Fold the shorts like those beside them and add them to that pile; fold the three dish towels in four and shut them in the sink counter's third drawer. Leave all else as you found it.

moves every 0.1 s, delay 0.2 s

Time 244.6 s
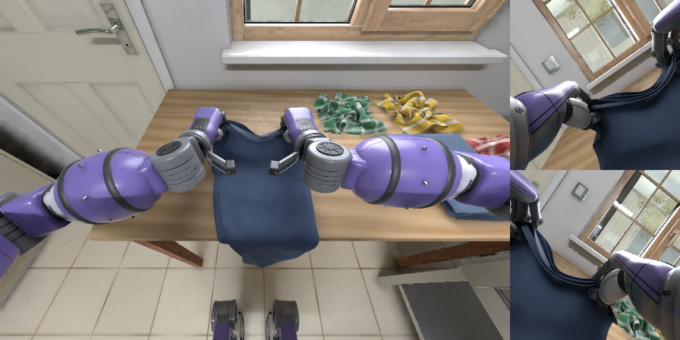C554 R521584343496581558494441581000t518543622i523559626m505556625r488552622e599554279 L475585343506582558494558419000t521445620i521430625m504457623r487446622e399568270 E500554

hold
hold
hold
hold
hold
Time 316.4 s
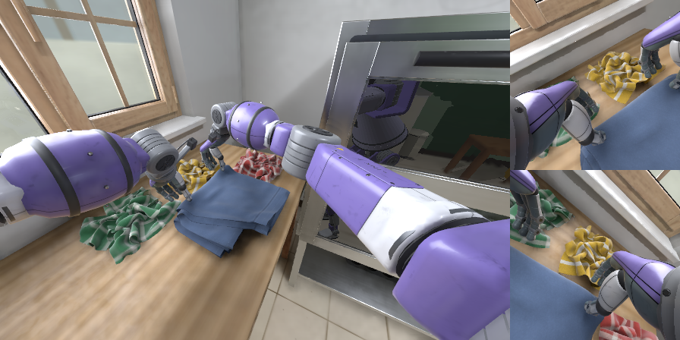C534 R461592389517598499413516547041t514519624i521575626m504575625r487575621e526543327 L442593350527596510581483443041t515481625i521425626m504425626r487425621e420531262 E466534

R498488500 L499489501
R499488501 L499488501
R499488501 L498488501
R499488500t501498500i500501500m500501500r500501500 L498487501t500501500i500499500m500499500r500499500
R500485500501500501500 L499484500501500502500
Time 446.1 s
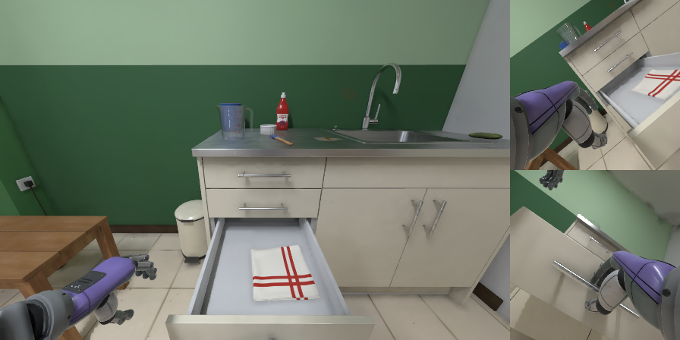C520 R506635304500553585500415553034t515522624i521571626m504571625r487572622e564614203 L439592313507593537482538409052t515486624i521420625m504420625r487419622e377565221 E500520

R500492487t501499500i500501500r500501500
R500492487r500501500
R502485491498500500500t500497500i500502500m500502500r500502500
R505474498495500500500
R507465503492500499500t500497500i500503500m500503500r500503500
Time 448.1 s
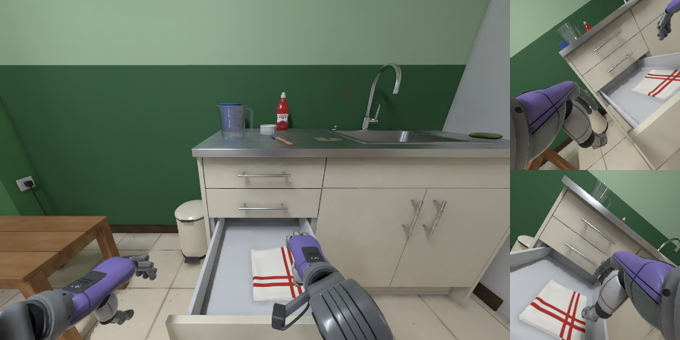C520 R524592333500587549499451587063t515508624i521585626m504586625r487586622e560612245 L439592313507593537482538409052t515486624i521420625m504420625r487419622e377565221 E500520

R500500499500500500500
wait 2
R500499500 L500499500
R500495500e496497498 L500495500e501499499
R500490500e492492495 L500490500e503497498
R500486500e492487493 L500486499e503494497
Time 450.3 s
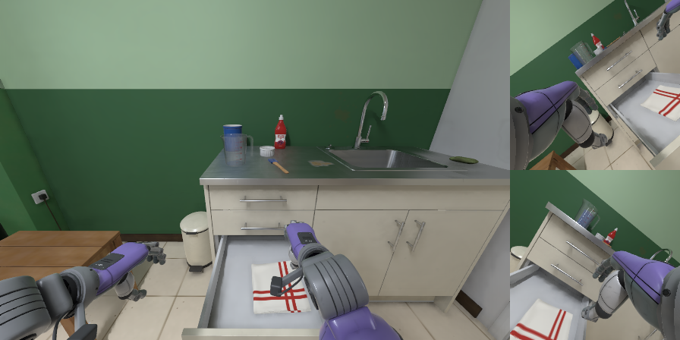C520 R524593344500587549499451587063t515508624i521585626m504586625r487586622e552613250 L439592324507592538482539410052t515486624i521420625m504420625r487419622e381576230 E500520

R500480500e497479499 L500480500e502483500
R500478500e497479500 L500478500e502482500
R500480500e497479499 L500480500e502483500
R500479500e497479499 L500480500e502482500
R500480500e497479500 L500480500e502482500
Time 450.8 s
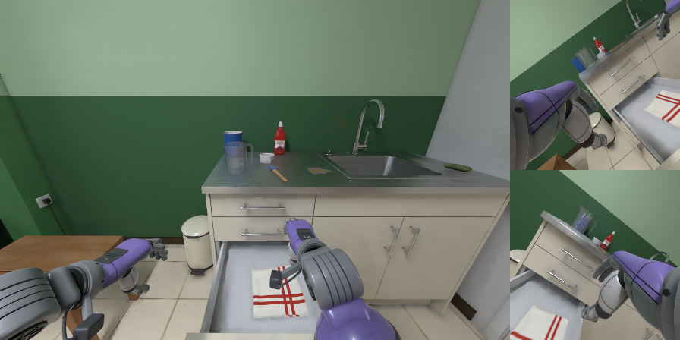C520 R524592347500587550499450587063t515508624i521585626m504586625r487586622e550612252 L439592327507592538482539410052t515486624i521420625m504420625r487419622e382577232 E500520

R500478500e497479500 L500478500e501482500
R500479500e497479500 L500478500e502482500
R500480500e498479499 L500479500e502483500
R500480501e498479499 L500480500e502482500
R500480500e497479499 L500481500e502482500
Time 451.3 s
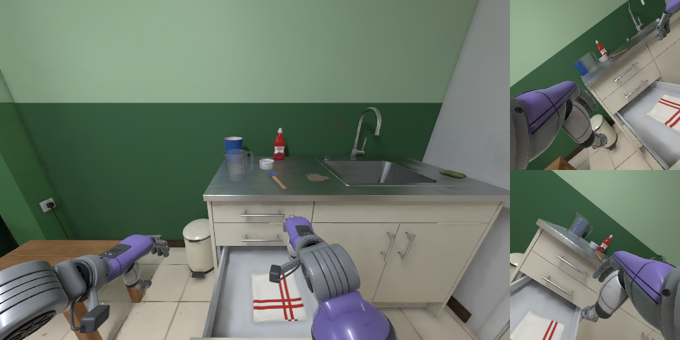C520 R524592349500587550499450587063t515508624i521585626m504586625r487586622e549613254 L439592329507592538482539410052t515486624i521420625m504420625r487419622e383580235 E500520

R500480500e497479499 L500480500e502482500
R500479500e497478499 L500479500e502482500
R500481500e497479498 L500481500e503483499
R500484500e497479495 L500484500e503484498
R500488500499500500500e497480493 L500487500e504485497
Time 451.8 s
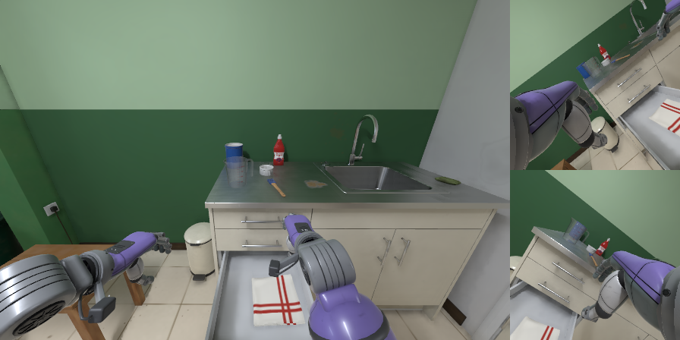C520 R524593352500587550499450587063t515508624i521585626m504586625r487586622e547613256 L439592332507592538482539410052t515486624i521420625m504420625r487419622e384581237 E500520

R500492500e497487495 L500492500499500500500e503490498
R500498499e497495497 Le502497499
L500500500
L500499500
hold
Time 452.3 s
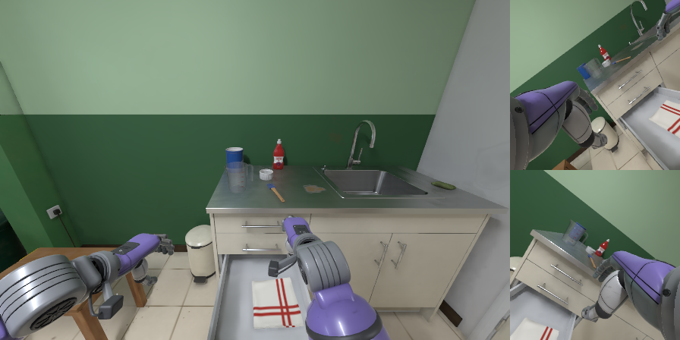C520 R524596353500587549499451587063t515508624i521585626m504586625r487586622e546613255 L439595333508593537482538409052t515486624i521420625m504420625r487419622e385583238 E500520

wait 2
B503500496
B507501488
B512502477
B518503465
B524504454
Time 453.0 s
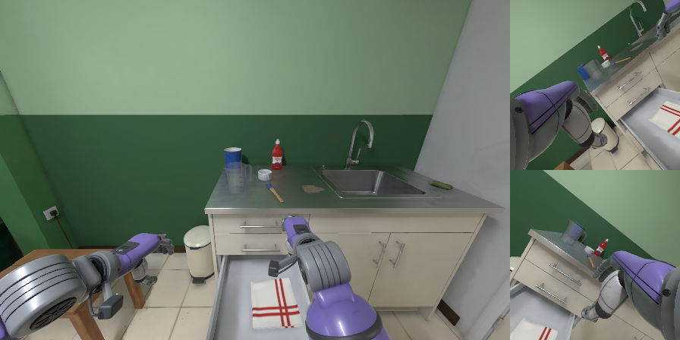C520 R524595353500587549499451587063t515508624i521585626m504586625r487586622e546613256 L439595333507593537482538409052t515486624i521420625m504420625r487419622e385583240 E500520

B529504445
B533504438
B537505430
B540505425
B542505420
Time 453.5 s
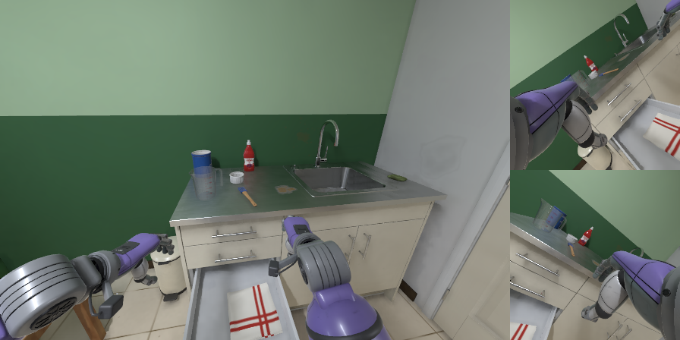C520 R524595353500587549499451587063t515508624i521585626m504586625r487586622e547613256 L439595333507593537482538409052t515486624i521420625m504420625r487419622e386583243 E500520

B543505420
B542505420
B542505420
B540504423
B538504429
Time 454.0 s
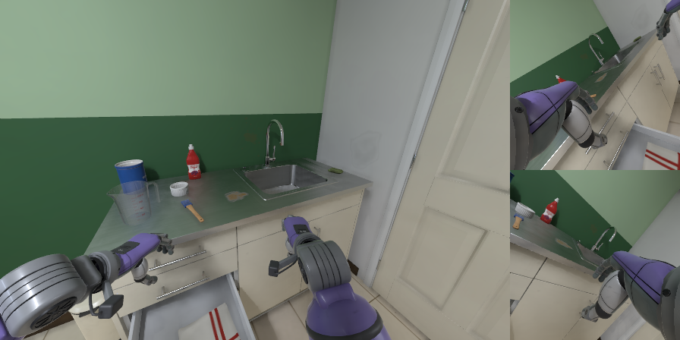C520 R524595353500587549499451587063t515508624i521585626m504586625r487586622e547613256 L439595333507593537482538409052t515486624i521420625m504420625r487419622e386583243 E500520

B535504435
B530504444
B525504452
B519503462
B514502473
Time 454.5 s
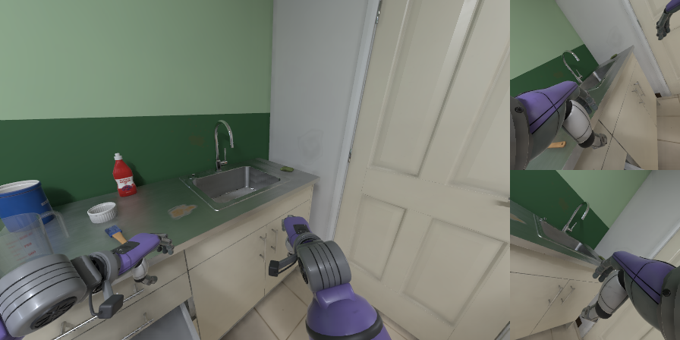C520 R524595353500587549499451587063t515508624i521585626m504586625r487586622e547613255 L439595333507593537482538409052t515486624i521420625m504420625r487419622e386583241 E500520

B508501484
hold
B500501499
B501501498
B503501495
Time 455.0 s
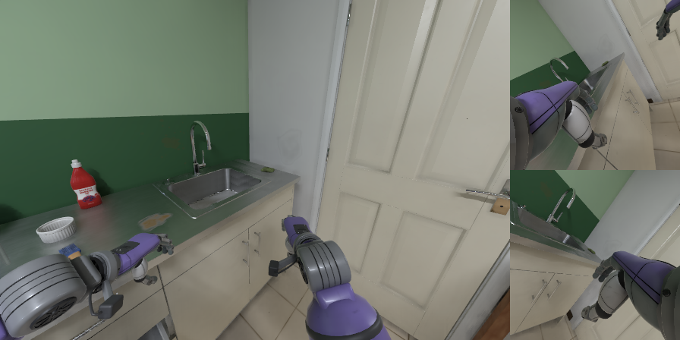C520 R524595353500587549499451587063t515508624i521585626m504586625r487586622e546613255 L439595333507593537482538409052t515486624i521420625m504420625r487419622e385583238 E500520

B504500493
B504500492
B505501490
B506501489
B507501488
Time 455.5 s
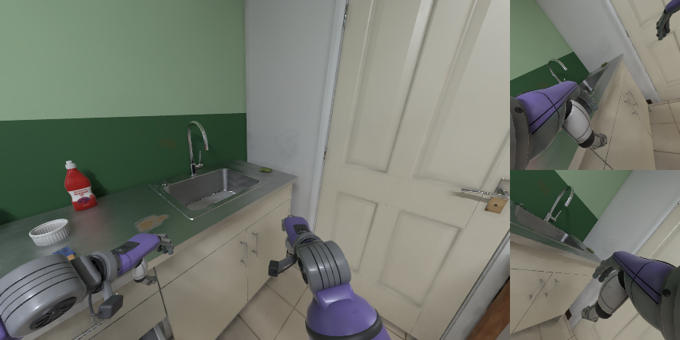C520 R524595353500587549499451587063t515508624i521585626m504586625r487586622e546613255 L439595333507593537482538409052t515486624i521420625m504420625r487419622e385583239 E500520

B507501487
B508502485
B508502484
B509502484
B509501483
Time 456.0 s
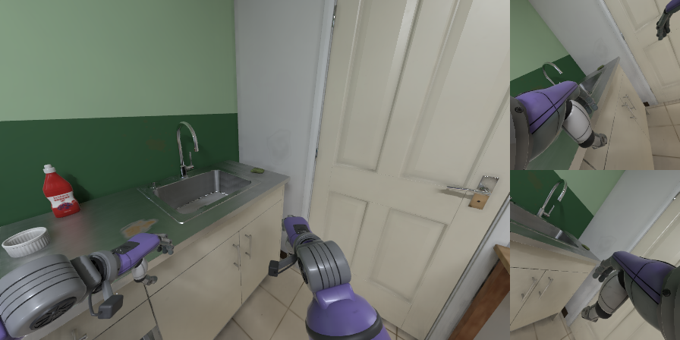C520 R524595353500587549499451587063t515508624i521585626m504586625r487586622e546613255 L439595333507593537482538409052t515486624i521420625m504420625r487419622e385583238 E500520

B509501482
L500500500 B509501482
B509502482
B510502482
B510502482
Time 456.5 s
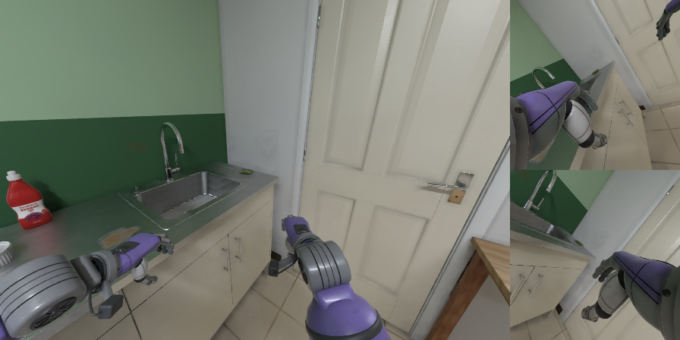C520 R524595353500587549499451587063t515508624i521585626m504586625r487586622e546613255 L439595333507593537482538409052t515486624i521420625m504420625r487419622e385583238 E500520

B509502483
B508501483
B508501484
B508501485
B508502486
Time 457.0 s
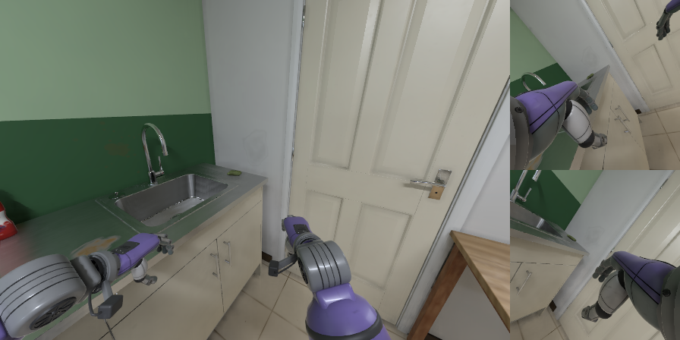C520 R524595353500587549499451587063t515508624i521585626m504586625r487586622e546613255 L439595333508593537482538409052t515486624i521420625m504420625r487419622e386583239 E500520

B507501487
B506501488
B505501490
B504501492
B504501493
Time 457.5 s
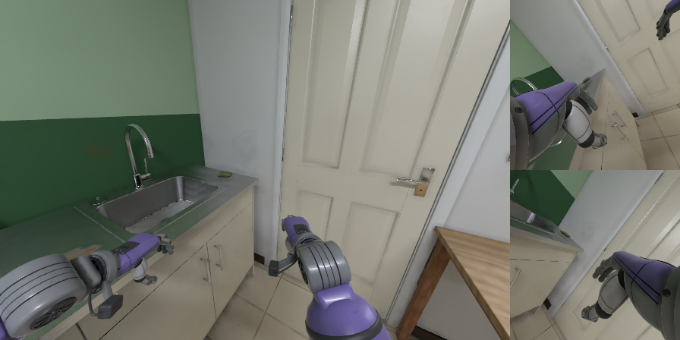C520 R524595353500587549499451587063t515508624i521585626m504586625r487586622e546613255 L439595333507593537482538409052t515486624i521420625m504420625r487419622e385583238 E500520

R500500500 B503501494
B502500496
hold
hold
B500500499
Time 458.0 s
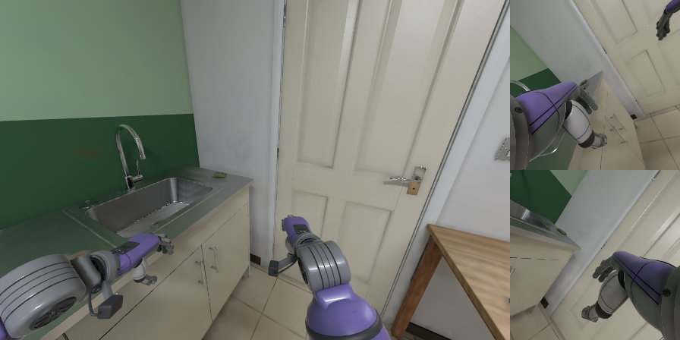C520 R524595353500587549499451587063t515508624i521585626m504586625r487586622e546613255 L439595333508593537482538409052t515486624i521420625m504420625r487419622e385583238 E500520

hold
B501501498
B502501498
B502500497
B502500496
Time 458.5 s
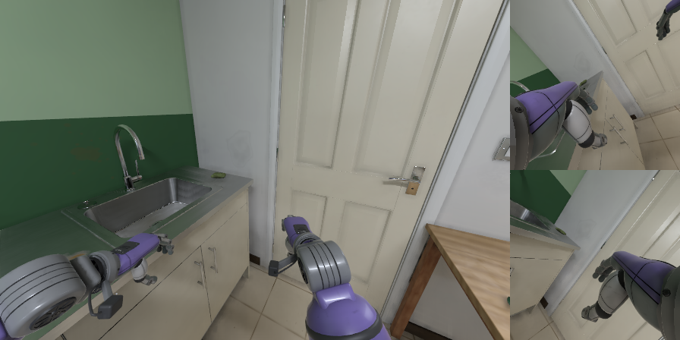C520 R524595353500587549499451587063t515508624i521585626m504586625r487586622e546613255 L439595333507593537482538409052t515486624i521420625m504420625r487419622e385583238 E500520

B502500495
B503501495
B503501495
B503501495
B503500494
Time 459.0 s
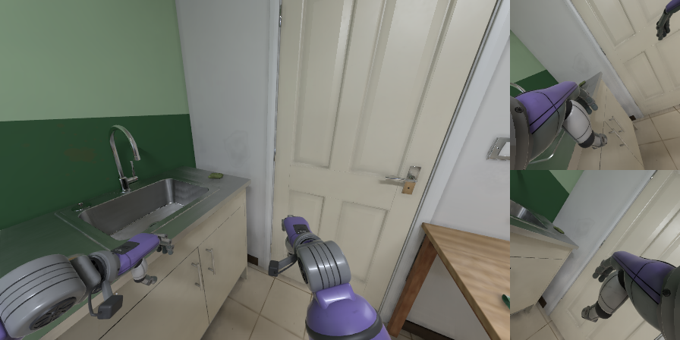C520 R524595353500587549499451587063t515508624i521585626m504586625r487586622e546613255 L439595333508593537482538409052t515486624i521420625m504420625r487419622e385583238 E500520

B503500493
B504500493
B504501493
B504501492
B504501491
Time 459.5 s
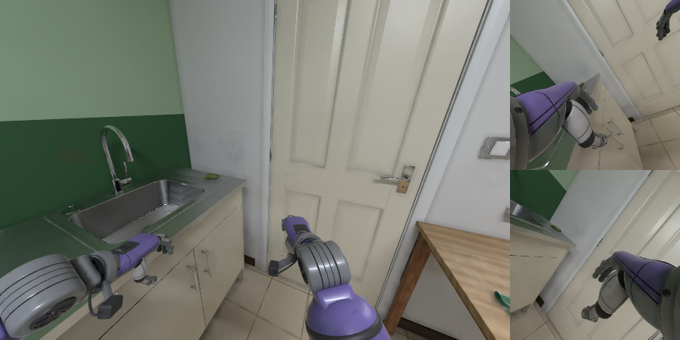C520 R524595353500587549499451587063t515508624i521585626m504586625r487586622e546613255 L439595333507593537482538409052t515486624i521420625m504420625r487419622e385583238 E500520

B504501491
B505501492
B505501492
B505501491
B505501490
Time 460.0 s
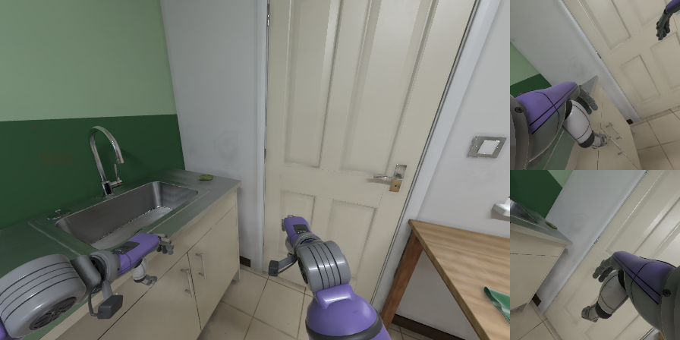C520 R524595353500587549499451587063t515508624i521585626m504586625r487586622e546613255 L439595333507593537482538409052t515486624i521420625m504420625r487419622e385583238 E500520

B505501491
B505501491
B504501491
B504501491
B505500491
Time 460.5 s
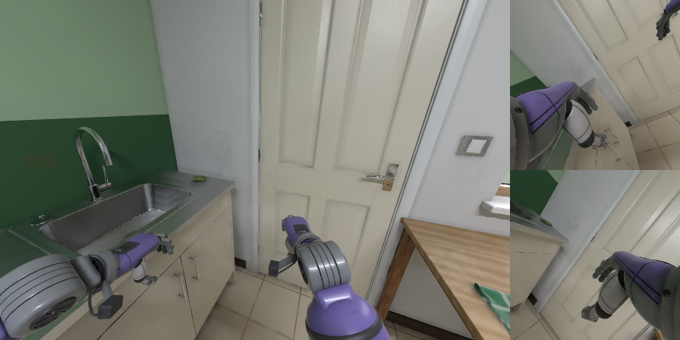C520 R524595353500587549499451587063t515508624i521585626m504586625r487586622e546613255 L439595333507593537482538409052t515486624i521420625m504420625r487419622e385583238 E500520

B505500491
B505501491
B504501492
B504501492
B504501492
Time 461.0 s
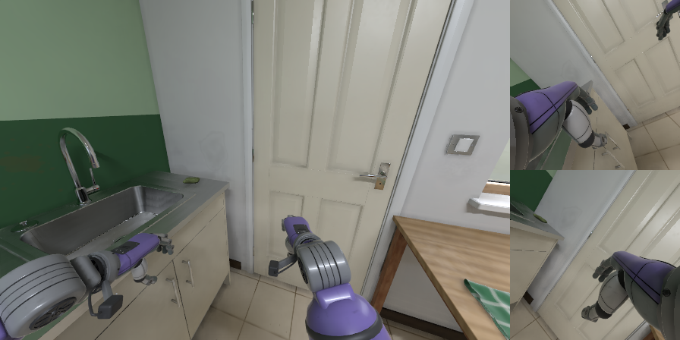C520 R524595353500587549499451587063t515508624i521585626m504586625r487586622e546613255 L439595333507593537482538409052t515486624i521420625m504420625r487419622e385583238 E500520

B504501492
B504501493
B504500493
B503500494
B503500494
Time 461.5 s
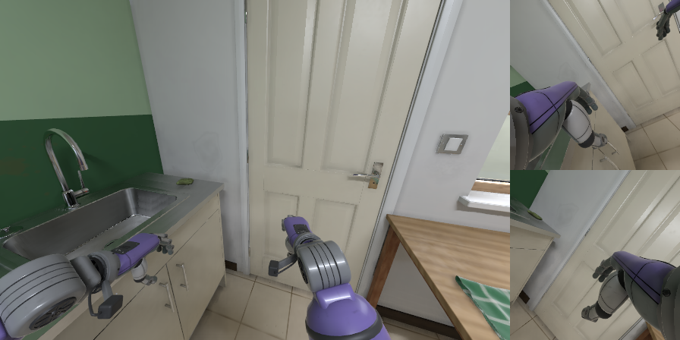C520 R524595353500587549499451587063t515508624i521585626m504586625r487586622e546613255 L439595333507593537482538409052t515486624i521420625m504420625r487419622e385583238 E500520

B503501495
B503501495
B502501496
B502500496
B501500497
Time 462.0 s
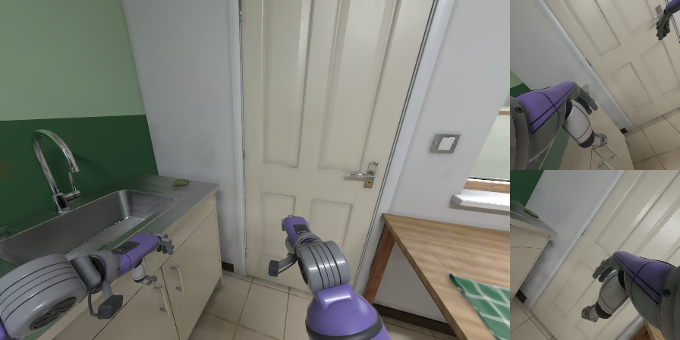C520 R524595353500587549499451587063t515508624i521585626m504586625r487586622e546613255 L439595333508593537482538409052t515486624i521420625m504420625r487419622e385583238 E500520

B501500497
hold
B501500499
hold
B501500498
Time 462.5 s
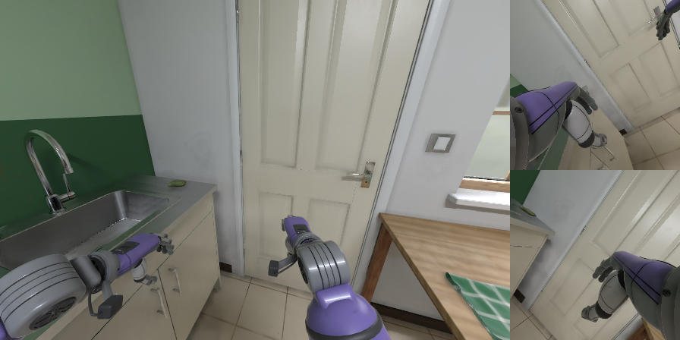C520 R524595353500587549499451587063t515508624i521585626m504586625r487586622e546613255 L439595333508593537482538409052t515486624i521420625m504420625r487419622e385583238 E500520

B504501493
B508502486
B512502478
B515502470
B519503463
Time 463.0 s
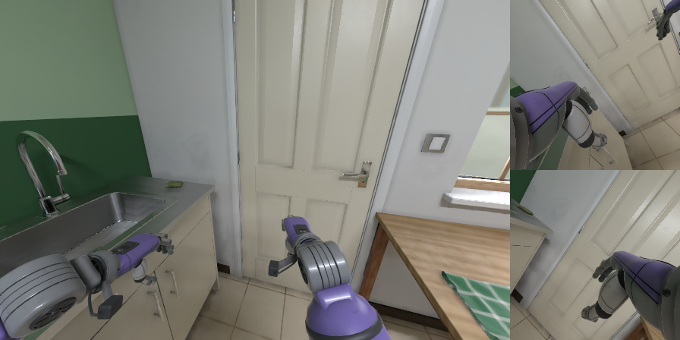C520 R524595353500587549499451587063t515508624i521585626m504586625r487586622e546613255 L439595333508593537482538409052t515486624i521420625m504420625r487419622e385583238 E500520

B523504456
B527504450
B530504444
B533504437
B535504432
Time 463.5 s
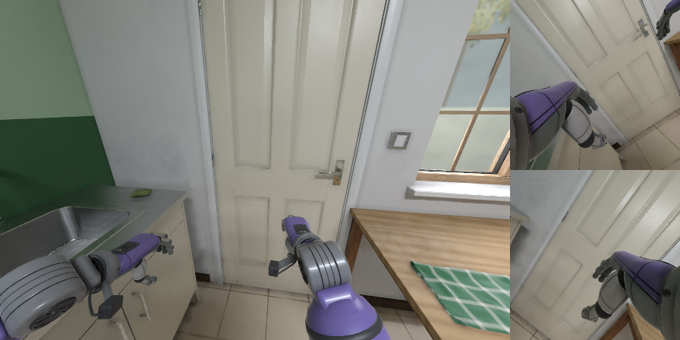C520 R524595353500587549499451587063t515508624i521585626m504586625r487586622e547613256 L439595333507593537482538409052t515486624i521420625m504420625r487419622e386583242 E500520

B538505427
B540505425
B542505421
B543505419
B544505416
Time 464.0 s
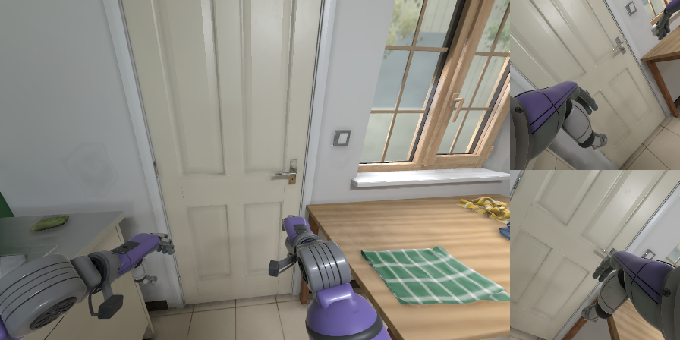C520 R524595353500587549499451587063t515508624i521585626m504586625r487586622e547613256 L439595333507593537482538409052t515486624i521420625m504420625r487419622e386583244 E500520

B546505414
B545504414
B545504414
B544505416
B544505418
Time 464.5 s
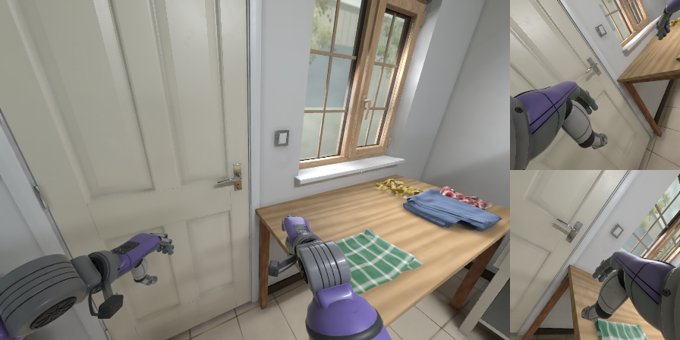C520 R524595353500587549499451587063t515508624i521585626m504586625r487586622e548613256 L439595333507593537482538409052t515486624i521420625m504420625r487419622e386583244 E500520

B544505418
B542505420
B539505424
B537505428
B534504436
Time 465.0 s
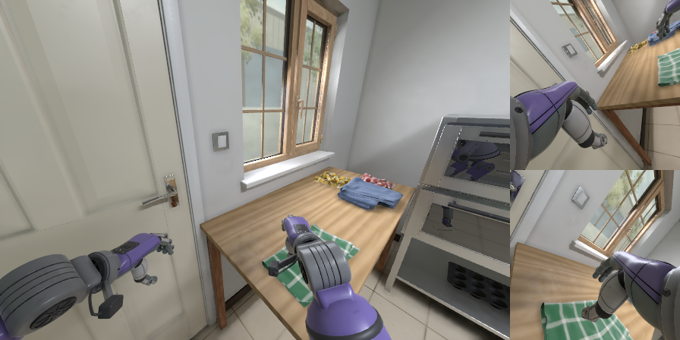C520 R524595353500587549499451587063t515508624i521585626m504586625r487586622e547613255 L439595333507593537482538409052t515486624i521420625m504420625r487419622e386583243 E500520

B533504439
B529504445
B526504451
B522503459
B518503466
